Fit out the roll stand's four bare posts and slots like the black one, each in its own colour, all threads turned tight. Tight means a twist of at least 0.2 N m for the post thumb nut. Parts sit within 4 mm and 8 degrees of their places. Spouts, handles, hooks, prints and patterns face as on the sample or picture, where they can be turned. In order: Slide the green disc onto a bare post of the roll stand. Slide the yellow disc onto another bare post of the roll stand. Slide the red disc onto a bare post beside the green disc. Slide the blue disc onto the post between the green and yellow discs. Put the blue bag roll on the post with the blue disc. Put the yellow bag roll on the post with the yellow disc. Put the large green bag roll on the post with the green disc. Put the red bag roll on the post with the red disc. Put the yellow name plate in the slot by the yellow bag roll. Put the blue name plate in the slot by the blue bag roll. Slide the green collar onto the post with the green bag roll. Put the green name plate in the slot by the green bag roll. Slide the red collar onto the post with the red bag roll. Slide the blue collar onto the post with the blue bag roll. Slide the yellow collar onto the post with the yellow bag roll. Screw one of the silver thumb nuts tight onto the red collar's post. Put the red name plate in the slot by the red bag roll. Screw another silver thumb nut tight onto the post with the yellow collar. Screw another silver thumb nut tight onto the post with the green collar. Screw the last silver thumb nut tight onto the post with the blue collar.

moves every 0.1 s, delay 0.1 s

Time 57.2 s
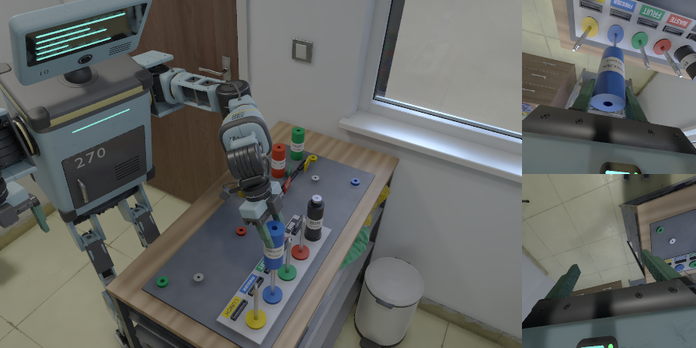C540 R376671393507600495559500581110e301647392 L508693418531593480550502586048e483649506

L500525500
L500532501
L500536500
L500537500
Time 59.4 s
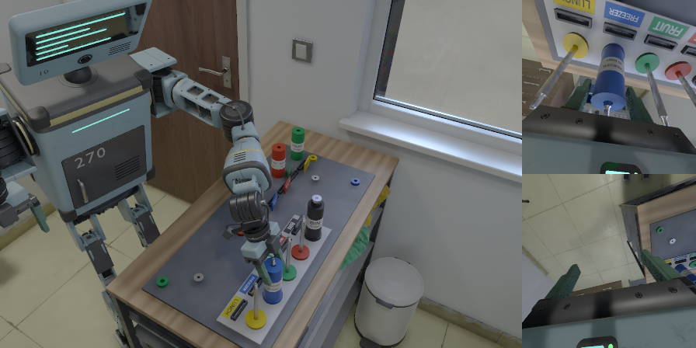C540 R376671393507600495559500581110e301647392 L509724418531593480550502587061e484663506

L499473500500501500505
L498469504499506499500
L498469510498511499500e515481523
L496477524497514499500e523484539
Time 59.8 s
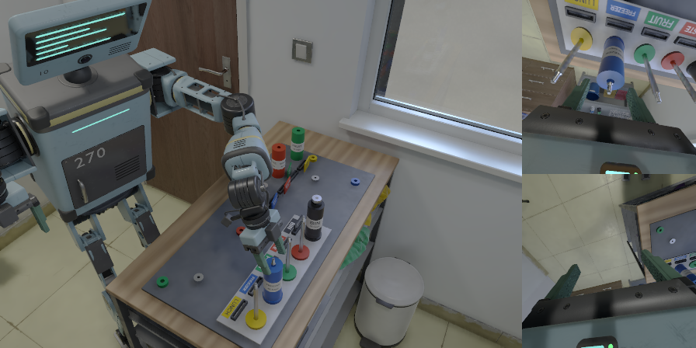C540 R376671393507600495559500581110e301647392 L508713418531593478554502584066e486659508

L492488538496516499500e528491553
L491497546496516499500
L490503549497515499500
L489505549498514499500
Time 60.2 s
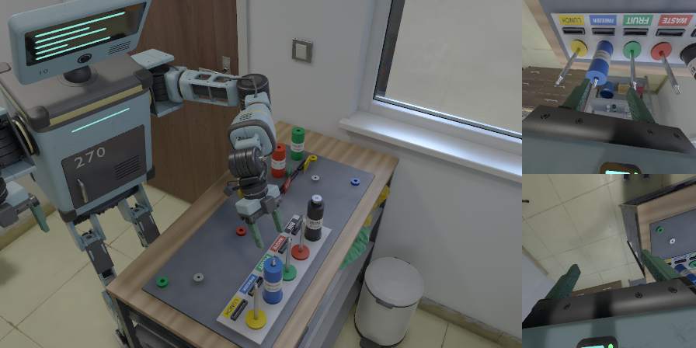C540 R376671393508600495559500581110e301647392 L506706433527590466571505570066e497654530

L489504549497514499500
L489504548497515499500e506504558
L490505549497515499500e502504560
L490504549497514499500e497506560
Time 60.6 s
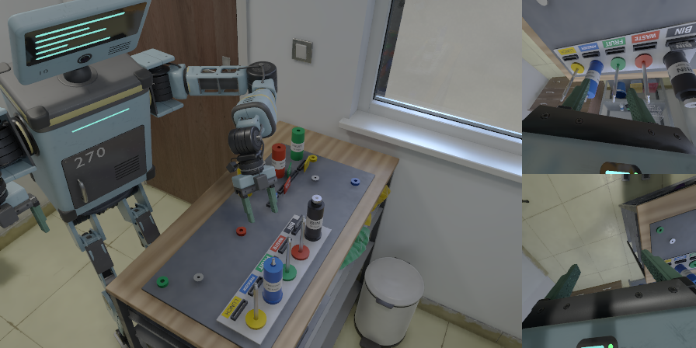C540 R376671393508600495559500581110e301647392 L501707457520587455587505550066e502657562

L489505550498514499500e492507560
L489503549497515499500
L489505549497515499500
L489504549497514499500
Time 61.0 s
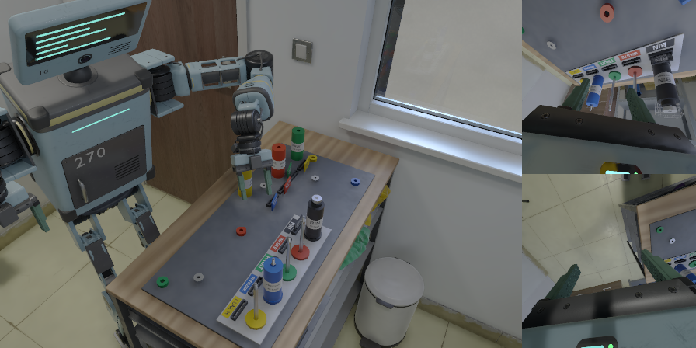C540 R376671393508600495559500581110e301647392 L496710479511585448596505529066e496660589

L489503549498514499500
L489504549498515499500
L489504549497515499500
L489504549497514499500
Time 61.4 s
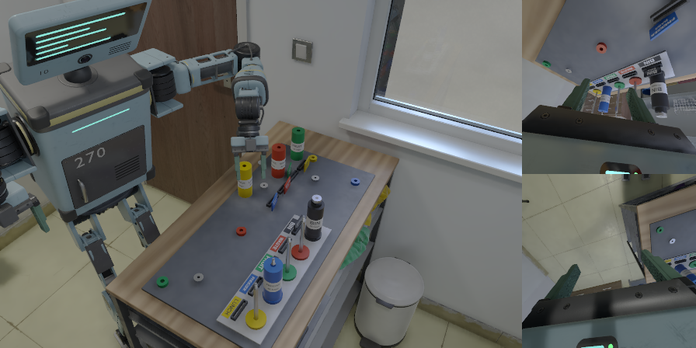C540 R376671393507600495559500581110e301647392 L492711501501582443600504507066e481663613

L489504548497514499500e456506542
L490506543497513499500
L492509535498512499500
L495512521499509499500
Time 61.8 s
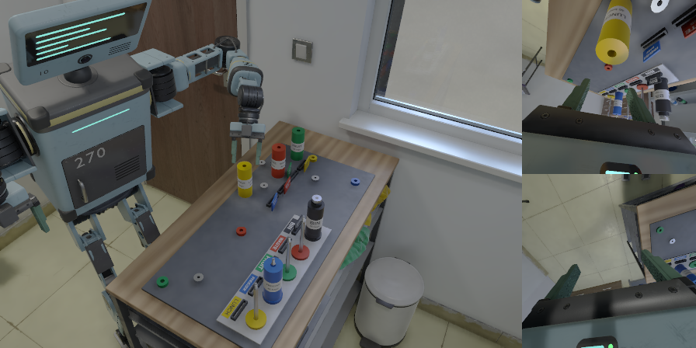C540 R376671393507600495559500581110e301647392 L487713521491579440599502487066e464664628

L498512508499506499500
L500507502
hold
hold
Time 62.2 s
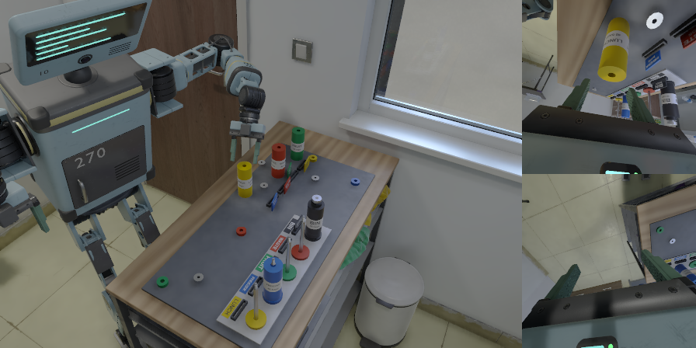C540 R376671393507600495559500581110e301647392 L486717525487578439598501480066e462665629

hold
L500508499
L500516499500499500500
L500521499500498500500
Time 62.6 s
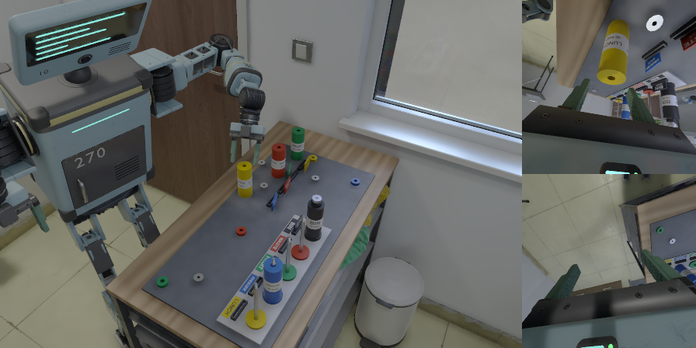C540 R376671393507600495559500581110e301647392 L486721525487579439598501480066e463664628

L500523500500498500500
L500521500500498500500
L501516500
L500509500
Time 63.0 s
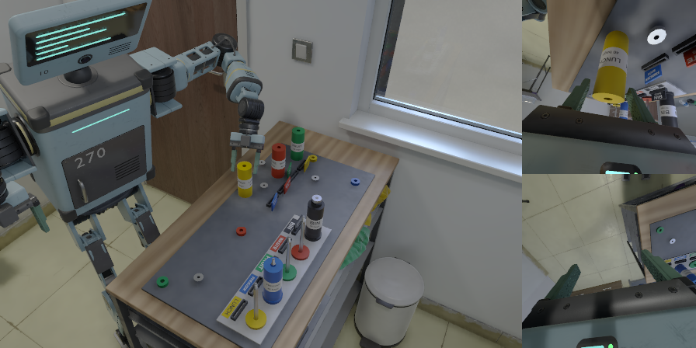C540 R376671393507600494559500581110e301647392 L487730525489578439599501483066e465664627

L500503500
hold
L500500500500500500477
hold
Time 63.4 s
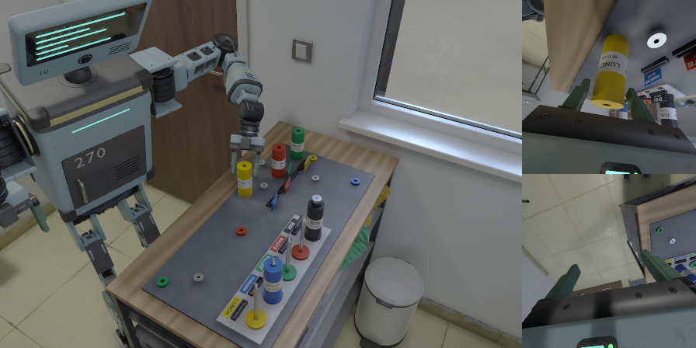C540 R376671393507600494559500581110e301647392 L487730525489578439599501483062e465664627

hold
hold
L500499500
L500491500500499500492e496503502
L501480498500498500500e494503504
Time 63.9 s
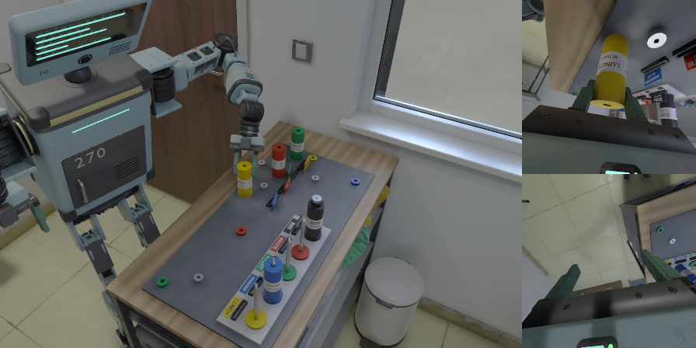C540 R376671393507600495559500581110e301647392 L487730524489578439599501483049e465664627

L502470489500495500500e500500501
L502465478500493500500e511501492
L503470464500493500500
L505478454500493500500
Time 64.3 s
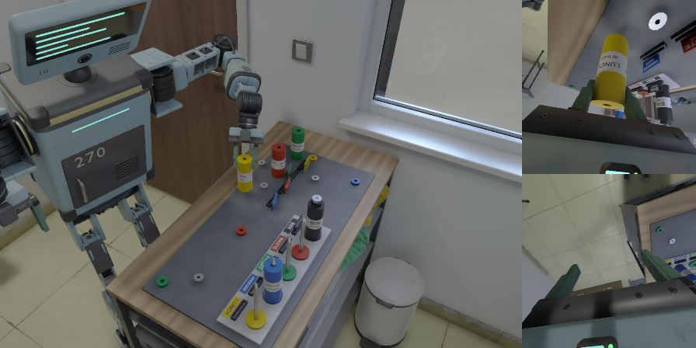C540 R376670393508600494559500581110e301647392 L487719520493579439599501490048e466664626

L505483450500493500500
L505485450499493500500
L505485450499493500500
L505485450500493500500
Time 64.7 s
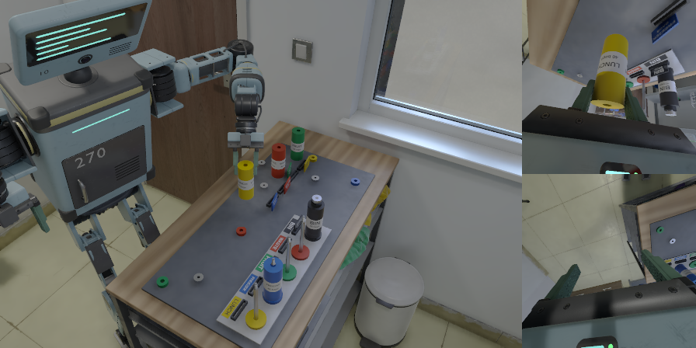C540 R376671393507600494559500581110e301647392 L489710496500579438600501502048e487662605

L505485450500492500500
L504486451499492500500e523489449
L504485451499493500500
L505485451500493500500
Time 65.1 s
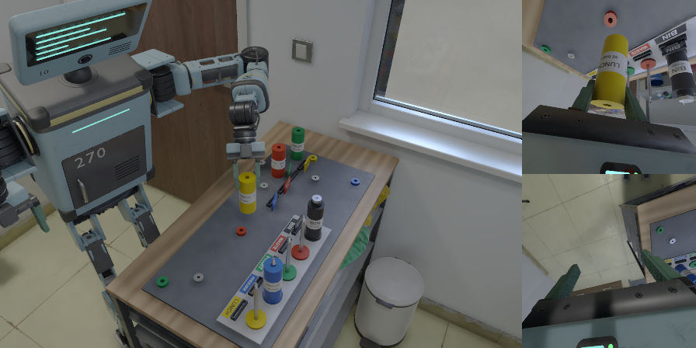C540 R376671393507600494559500581110e301647392 L491703474507579439599501513048e498658582

L505486451500493500500
L505485450500493499500
L505485450500493499500e503488448
L504485451499493500500e499488450
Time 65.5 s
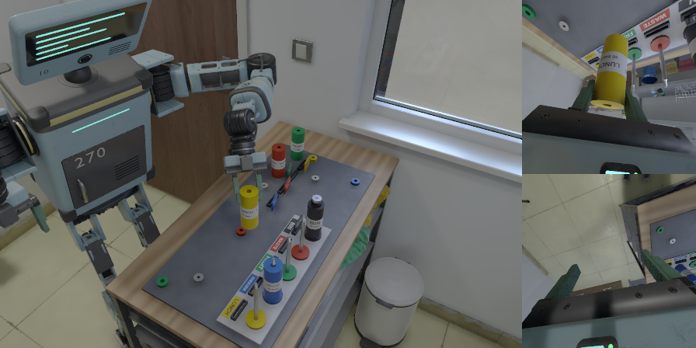C540 R376671393507600494559500581110e301647392 L493697452514579440597501523048e502653558

L504485451499493500500e495489450
L505484451500493500500
L505485452500493500500
L505485451500493500500
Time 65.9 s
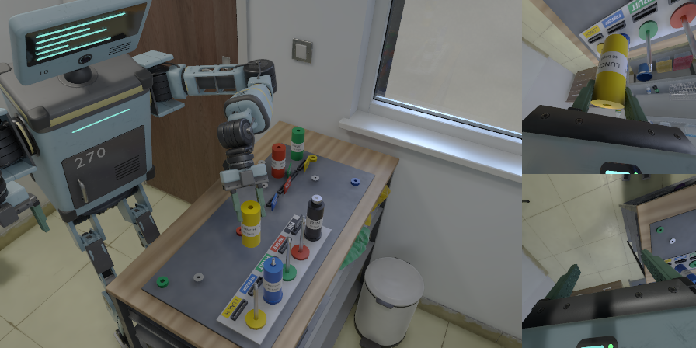C540 R376670393507600494559500581110e301647392 L494690430519579442594502534048e498649536

L505485451499493499500
L505485451499493499500
L505488454500493500500e473494453
L504492459500494500500e472495458
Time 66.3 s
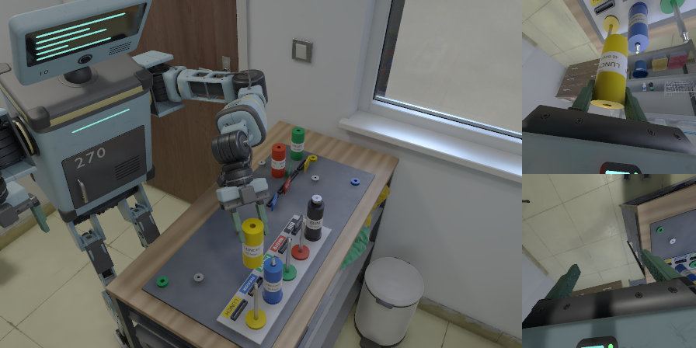C540 R376671393507600494559500581110e301647392 L496684408525579444590502544048e488647514

L503500473499496499500
L503508487499497499500
L503507497
L502502500500499500500
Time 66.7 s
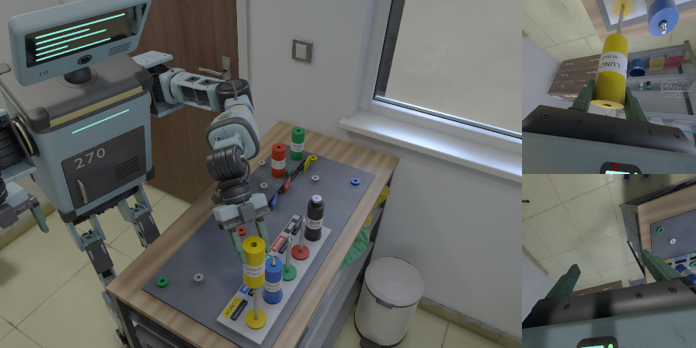C540 R376671393507600494559500581110e301647392 L497685398529579446587502549048e483648505

hold
hold
L500506500
L501511500
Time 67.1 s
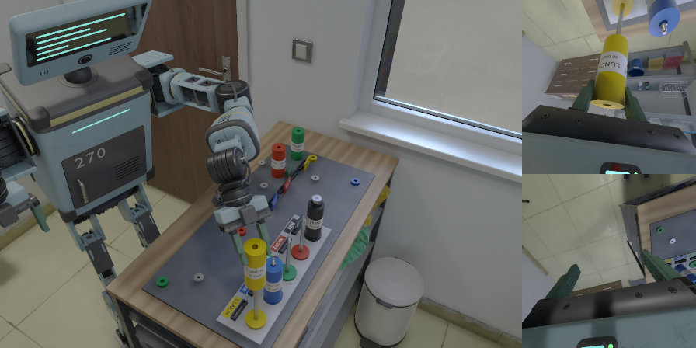C540 R376671393507600494559500581110e301647392 L497686398529579446587502550048e483649505

L501513501
L500513501
L500515500
L500518500
